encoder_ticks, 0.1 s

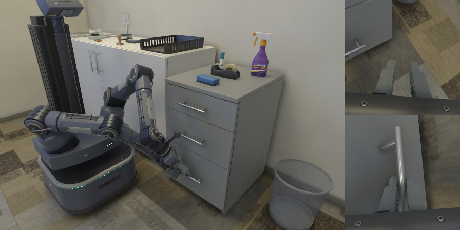R joints -36 105 9 46 65 -13 -33, 532 330 179, 50 51 -70, 0 -81 -59, 12. L joints -15 59 3 74 -74 62 -65, 643 157 408, 40 51 -76, 81 -58 3, 21. Torso joints 18. Camera 1157 -440 1041, -63 64 -43, 72 70 -1
1634,3246,2156,2574,2788,1896,1675,12,1874,2725,2087,2895,1204,2758,1309,21,18

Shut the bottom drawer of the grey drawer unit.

1634,3245,2156,2575,2788,1896,1675,36,1874,2725,2087,2895,1203,2758,1309,21,18
